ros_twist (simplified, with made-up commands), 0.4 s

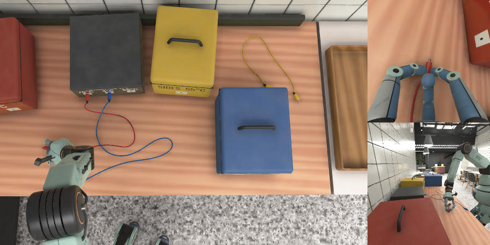R 326 456 10, -10 72 -68, 97 21 8, 13, tips 0 -13 138, 2 9 145, 18 -11 96. Base. Camera 414 -34 1192, 17 6 -98, 41 -91 2

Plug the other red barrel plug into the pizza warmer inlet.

twist: {linear: {x: 0.001, y: 0.001, z: 0.010}, angular: {x: 0.00, y: 0.00, z: 0.00}}
gripper: {position: 0.000}
thumb: {thumb_x: 0.000, thumb_y: 0.000, thumb_z: 0.000}
index: {index_x: 0.000, index_y: 0.000, index_z: 0.000}
middle: {middle_x: 0.000, middle_y: 0.000, middle_z: 0.000}
cmd_vel: {linear: {x: 0.000, y: 0.000}, angular: {z: 0.000}}
